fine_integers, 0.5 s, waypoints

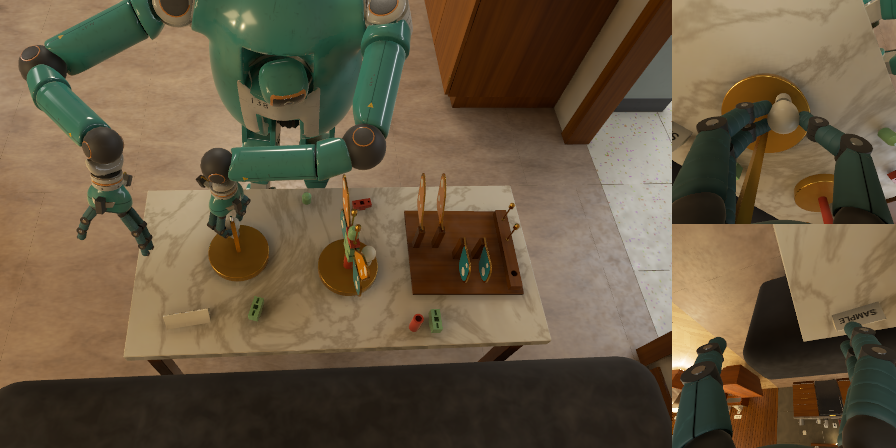R 509 -320 152, 41 -7 -91, 11 99 -3, 126, tips 0 -75 146, 12 74 147, -12 74 147. L 398 -88 79, 0 1 -100, -83 56 0, 27, tips 0 23 145, 12 -21 146, -12 -21 146. Base. Camera 1024 142 1193, -50 2 -86, -7 100 6
50929,-31962,15194,1414,27066,-671,12610,0,-7490,14558,1151,7365,14673,-1151,7365,14673,39831,-8777,7861,-14647,27760,111,2661,0,2306,14498,1151,-2080,14588,-1152,-2051,14639,0,0,0

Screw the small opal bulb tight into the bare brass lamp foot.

50913,-31961,15177,1415,27065,-664,12610,0,-7487,14559,1152,7360,14675,-1152,7360,14675,39822,-8776,7847,-95,31400,77,1080,0,1306,14198,1152,-1280,14388,-1152,-1251,14439,-14,9,0
